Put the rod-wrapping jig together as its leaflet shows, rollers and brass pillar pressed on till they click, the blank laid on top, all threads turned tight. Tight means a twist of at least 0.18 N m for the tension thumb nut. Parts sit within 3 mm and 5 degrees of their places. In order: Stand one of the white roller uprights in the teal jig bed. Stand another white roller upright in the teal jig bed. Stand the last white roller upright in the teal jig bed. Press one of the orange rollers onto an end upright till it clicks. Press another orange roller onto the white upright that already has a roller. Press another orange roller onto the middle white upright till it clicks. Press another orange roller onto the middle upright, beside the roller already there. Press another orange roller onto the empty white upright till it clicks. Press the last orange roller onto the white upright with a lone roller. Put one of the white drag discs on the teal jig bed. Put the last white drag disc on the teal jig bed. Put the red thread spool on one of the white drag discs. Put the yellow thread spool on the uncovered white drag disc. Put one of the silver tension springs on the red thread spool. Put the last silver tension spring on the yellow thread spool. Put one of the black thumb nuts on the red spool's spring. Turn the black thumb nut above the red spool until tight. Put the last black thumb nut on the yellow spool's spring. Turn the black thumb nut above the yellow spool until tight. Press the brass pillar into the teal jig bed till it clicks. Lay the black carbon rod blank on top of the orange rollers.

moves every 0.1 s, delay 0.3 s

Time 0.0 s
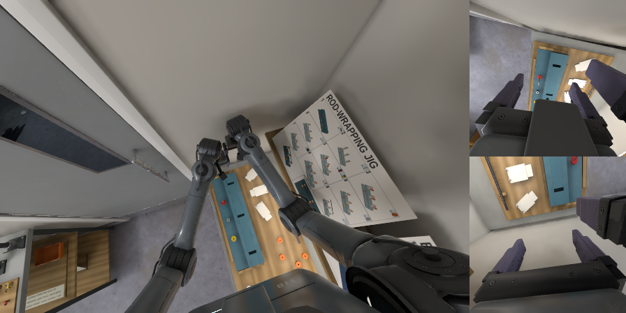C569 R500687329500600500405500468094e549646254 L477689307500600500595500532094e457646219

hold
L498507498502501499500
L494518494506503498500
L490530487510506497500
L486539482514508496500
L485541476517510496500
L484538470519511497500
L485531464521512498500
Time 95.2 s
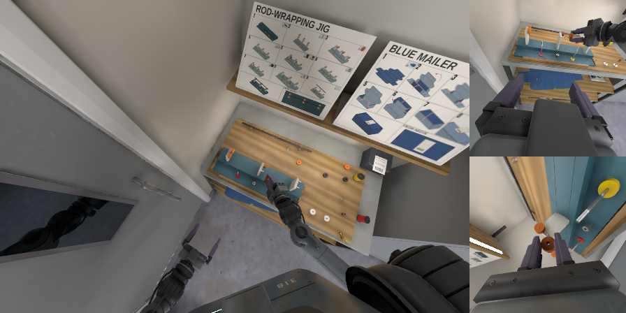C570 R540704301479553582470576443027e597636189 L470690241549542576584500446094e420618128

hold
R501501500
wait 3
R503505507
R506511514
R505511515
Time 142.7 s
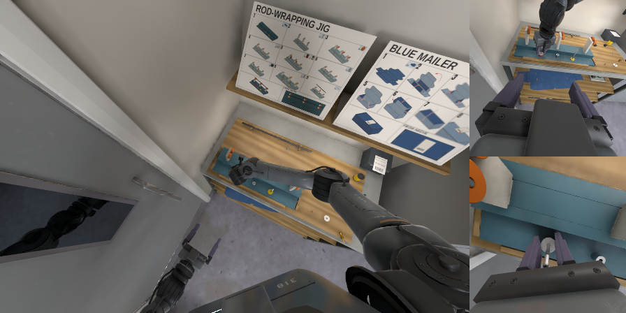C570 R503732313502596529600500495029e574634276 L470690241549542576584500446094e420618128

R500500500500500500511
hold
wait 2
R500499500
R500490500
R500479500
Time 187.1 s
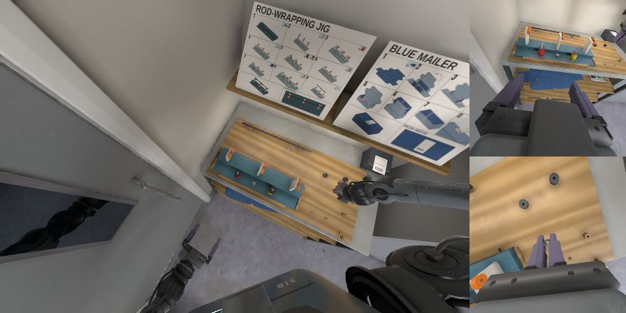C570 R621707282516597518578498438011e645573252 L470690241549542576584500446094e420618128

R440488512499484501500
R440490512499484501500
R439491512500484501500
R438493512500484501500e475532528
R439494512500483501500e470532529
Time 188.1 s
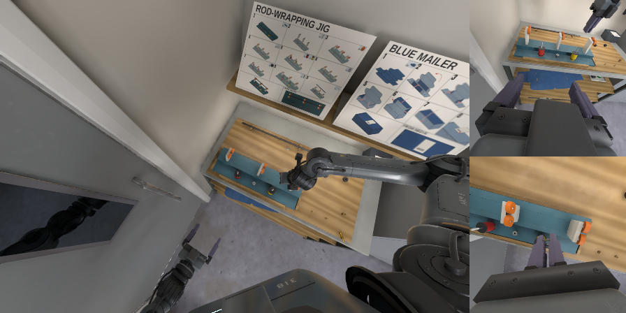C570 R554696297499598522600501498011e627599272 L470690241549542577584500446094e420618128

R440507511503482501500
R441512511503481501500
R445516511503480501500
R461519508503483501500
R479519504503488500500
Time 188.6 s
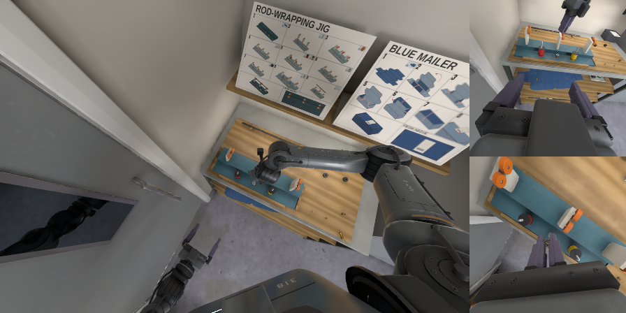C570 R520698305491597524595501531011e603613285 L470690241549542577584500446094e420618128

R491513502502493500500
R497506501
hold
hold
R500500499
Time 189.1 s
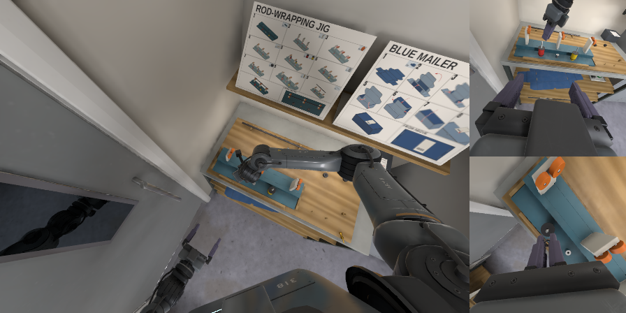C570 R505706308485596525585499553011e589617289 L470690241549542576584500446094e420618128

hold
R499501501
R496503506
R492505511
R493508510
R497509505
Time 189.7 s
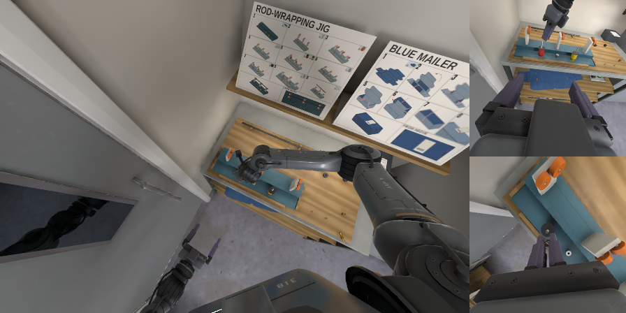C570 R505707308485596525585500553011e589618288 L470690241549542576584500446094e420618128

R500509501
R500508500
hold
R500501500
hold
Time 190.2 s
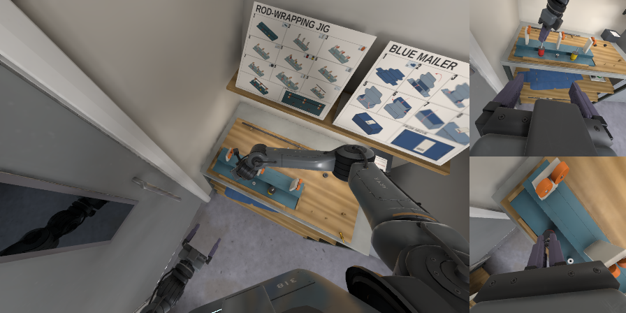C570 R502711312485596525585500553011e585619289 L470690241549542576584500446094e420618128

hold
R500509500
R500518500
R500517499
R500512500
R500506500
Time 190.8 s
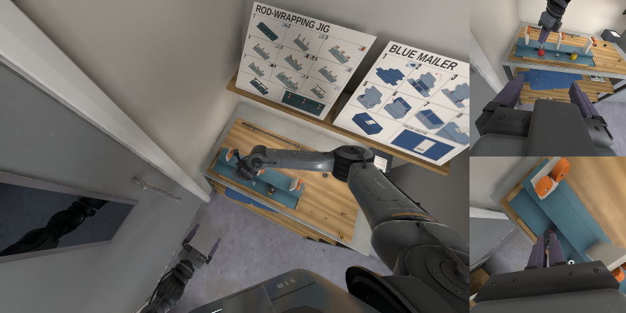C570 R502713312485596525585500553011e585619288 L470690241549542576584500446094e420618128

hold
hold
hold
R500500500500500500512
hold
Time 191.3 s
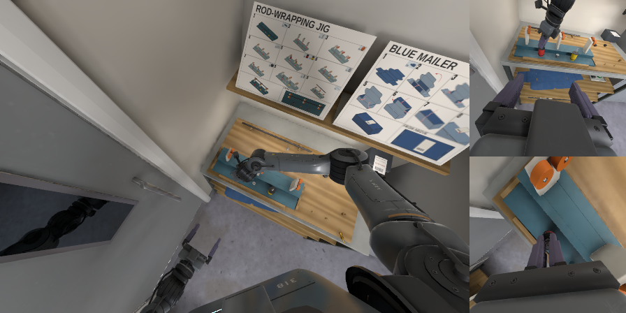C570 R502719312485596525585500553011e583621287 L470690241549542576584500446094e420618128

hold
hold
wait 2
R500494500500500500507
R500484500
R500472501
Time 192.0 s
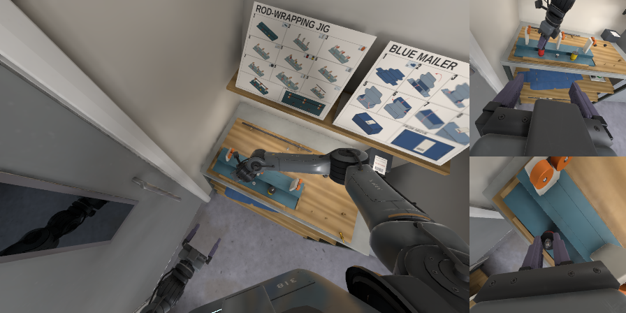C570 R502719312485596525585500553023e583621287 L470690241549542576584500446094e420618128

R500463501
R500462501
R500468500
R500480500
R500492500
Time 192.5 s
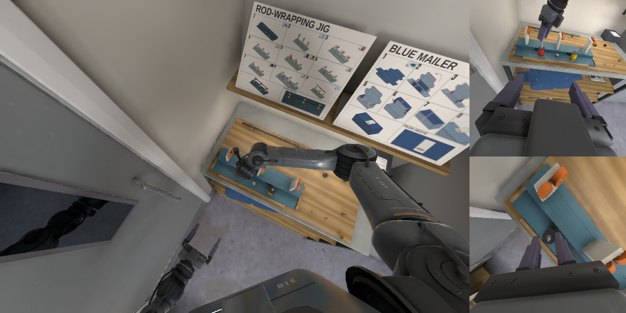C570 R502706312484596525585500553030e586618289 L470690241549542576584500446094e420618128

hold
hold
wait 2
R497499501500500501500
R491498501500500503500
R485496502501501505500e500508494
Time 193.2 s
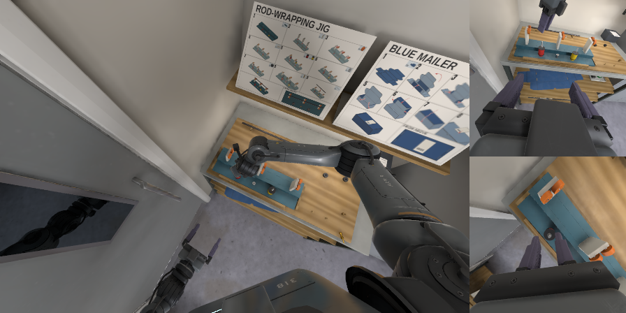C570 R502698312485596525585500553030e587615291 L470690241549542576584500446094e420618128

R481494503501502507500e500514489
R478492504501503508500e499516487
R477490508502505509500e499518485
R479489512502507509500e499520481
R484488516502508509500e500522478
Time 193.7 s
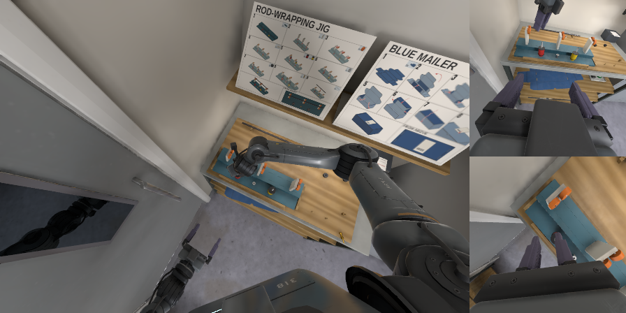C570 R496697313478594526585505552030e586619289 L470690241549542576584500446094e420618128

R490489520502510509500e501523475
R500492524502513508500e502523471
R510495527501515507500e503522468
R523501528501516505500e504521466
R536507527500518502500e505520464
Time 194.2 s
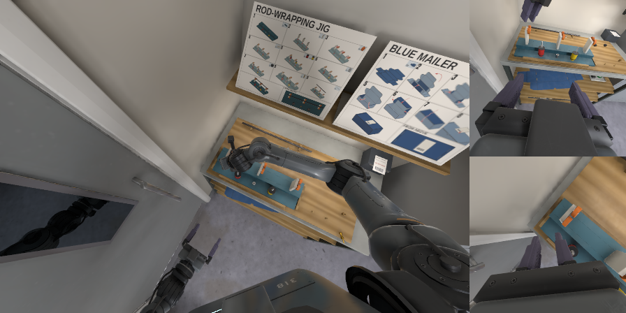C570 R486691321467588533590518540030e585630278 L470690241549542576584500446094e420618128

R548513524499519500500e505518462
R559519519497519498500e506516461
R568524512496519496500e507513462
R573527505495519494500e507510462
R576528497494518493500e507507464
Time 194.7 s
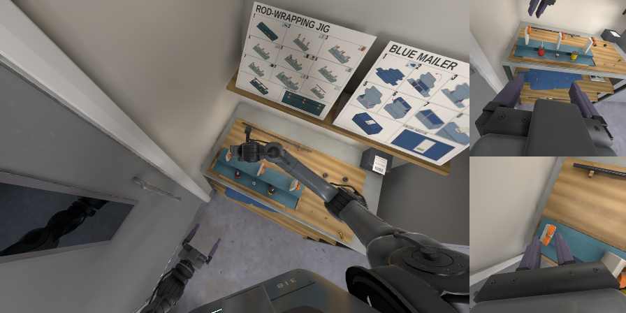C570 R499692334472586543596525513030e586642258 L470690241549542576584500446094e420618128

R575527489493517493500e507504466
R572525484493515493500e507503469
R564522481494513494500e507501473
R555518481495511494500e506500477
R545513482495509495500e505499482
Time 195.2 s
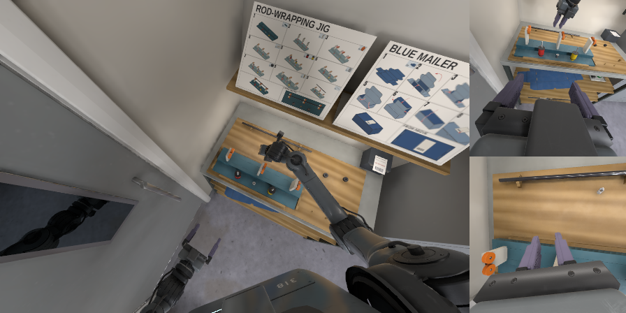C570 R543707335497593538595514473030e589647237 L470690241549542576584500446094e420618128

R532509486496506496500e504499488
R520505492498503497500e503499493
R508502496499502499500e501500497
hold
hold
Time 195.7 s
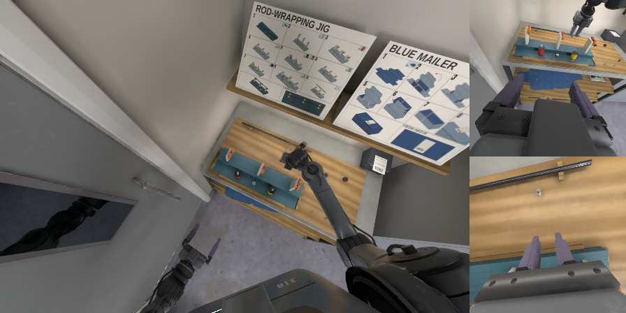C570 R571716324512596527589501454030e591647225 L470690241549542576584500446094e420618128

R500500501
hold
R502503508
R504507519
R507510529
